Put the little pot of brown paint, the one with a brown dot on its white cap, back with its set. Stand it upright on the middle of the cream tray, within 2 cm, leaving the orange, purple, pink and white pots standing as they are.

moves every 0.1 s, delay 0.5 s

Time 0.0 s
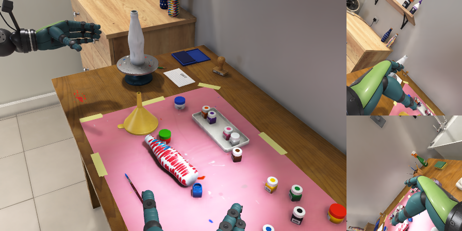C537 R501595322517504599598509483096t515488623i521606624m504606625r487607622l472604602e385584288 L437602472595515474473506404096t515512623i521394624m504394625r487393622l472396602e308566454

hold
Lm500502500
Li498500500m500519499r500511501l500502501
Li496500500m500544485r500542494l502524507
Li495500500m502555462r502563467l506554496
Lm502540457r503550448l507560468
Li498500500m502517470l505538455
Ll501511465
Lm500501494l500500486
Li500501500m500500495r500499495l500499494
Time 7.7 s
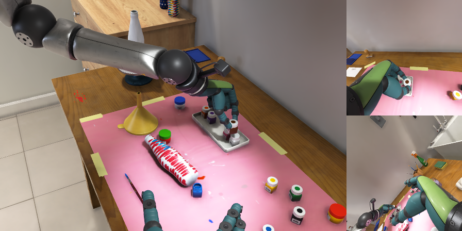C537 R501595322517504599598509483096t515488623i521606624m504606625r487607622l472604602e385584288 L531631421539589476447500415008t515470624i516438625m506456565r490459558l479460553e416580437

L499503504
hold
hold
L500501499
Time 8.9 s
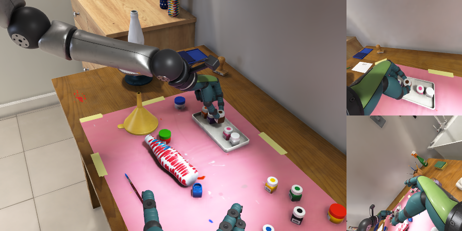C537 R501595322517504599598509483096t515488623i521606624m504606625r487607622l472604602e385584289 L528640435541589480456500410009t515470624i516438625m506455563r490457556l478458551e414581438

L500502500
L500501500
hold
hold
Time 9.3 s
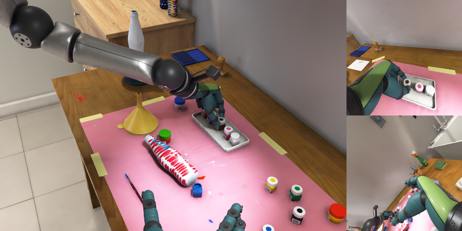C537 R501595322517504599598509483096t515488623i521606624m504606625r487607622l472604602e385584289 L528646435541589480456500410009t515470624i516438625m506455563r490457556l478458551e415580436

Lt502487496i502512496
L500501500t501495499i501504499
Lt500501500i500499500
L500501500
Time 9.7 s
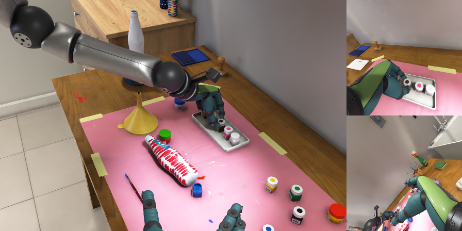C537 R501595322517504599598509483096t515488623i521606624m504606625r487607622l472604602e385584289 L528646435541589480456500410009t515470624i516438625m506455563r490457556l478458551e416580436

Lt500502500i500499500
Lt500502500i500498500
Lt500504500i500496500
hold
Li500497500m500501502r500501502l500501501
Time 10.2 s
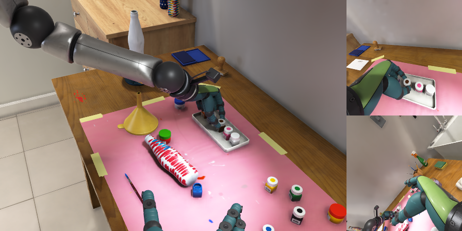C537 R501595322517504599598509483096t515488623i521606624m504606625r487607622l472604602e385584289 L528647435541589480456500410012t516472624i516436625m506455563r490457556l478458551e416580436

L500498500i499497500m500501506r500502504l501502503
L498492501t499507500i499492500r500503505l501502506
L495484502t499512500i499487500m500500506r500501506l500501504
L492476504500500501500t500516500i500484500m500500506l500500502
L489471505500500500500t500514500i500487500r500500504l500500502
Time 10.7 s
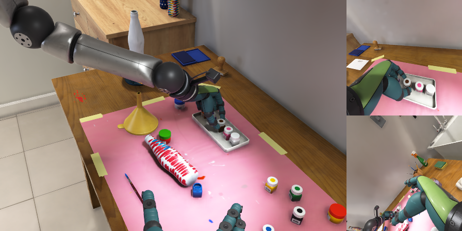C537 R501595322517504599598509483096t515488623i521606624m504606625r487607622l472604602e385584289 L528647435541589480456500410017t516476624i516432625m506455563r490457556l478458551e416580436

L484469508497500495500r500500502e472514510
L480469510495500490500r500500502e463517510
L480473510494500489500l501500501
L483479508495500491500
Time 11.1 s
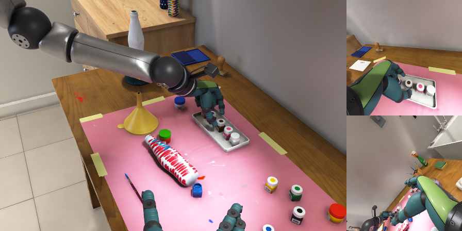C537 R501595322517504599598509483096t515488623i521606624m504606625r487607622l472604602e385584289 L526640436541589480456500410034t515487624i515419626m506456571r490459563l478460556e412582439

L487485507496500493500
L491489505498500495500l500501501
L495494502
hold
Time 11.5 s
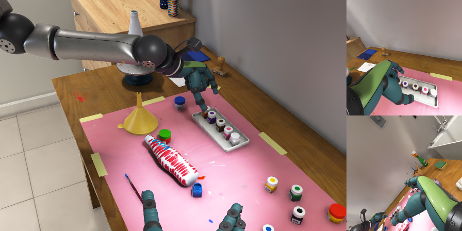C537 R501595322517504599598509483096t515488623i521606624m504606625r487607622l472604602e385584288 L519627440550583476456500410047t515496624i515411626m506456574r490460566l478460558e398588444

hold
hold
hold
hold
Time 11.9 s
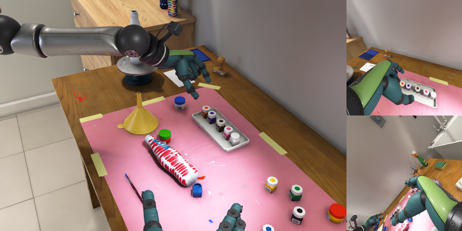C537 R501595322517504599598509483096t515488623i521606624m504606625r487607622l472604602e385584288 L515622442557578473456500410047t515496624i515411626m506456574r490460566l479461559e392590447

hold
hold
hold
hold
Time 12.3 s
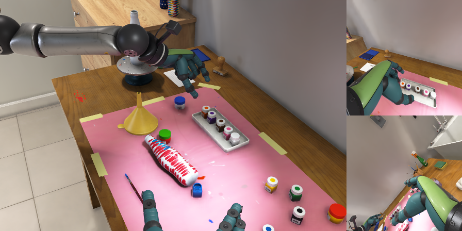C537 R501595322517504599598509483096t515488623i521606624m504606625r487607622l472604602e385584289 L515622442556578473456500410047t515496624i515411626m506456574r490460566l478461559e392590447

hold
hold
hold
hold
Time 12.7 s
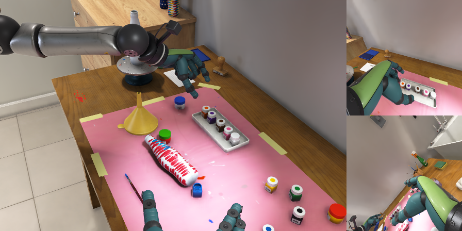C537 R501595322517504599598509483096t515488623i521606624m504606625r487607622l472604602e385584289 L515622442556578473456500410047t515496624i515411626m506456574r490460566l478461559e392590447

done
